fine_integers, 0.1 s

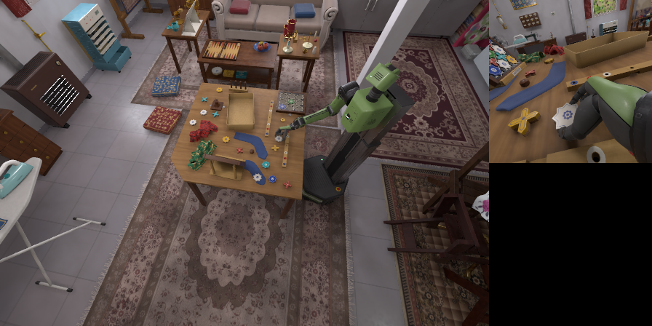R 468 -263 20, 55 44 -71, 63 -78 0, 33, tips 15 13 124, 15 78 126, 7 44 72, -10 40 64. Base. Camera 1016 692 1482, -11 -48 -87, -96 28 -3
46781,-26300,1998,-25352,-8982,-10468,3310,1531,1275,12438,1538,7814,12551,651,4355,7163,-974,4031,6360,0,0,0

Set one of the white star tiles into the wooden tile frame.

46776,-26294,2013,-25349,-8983,-10469,1810,1631,3175,12238,1738,6014,12251,651,4355,6863,-974,4031,6060,3,0,0
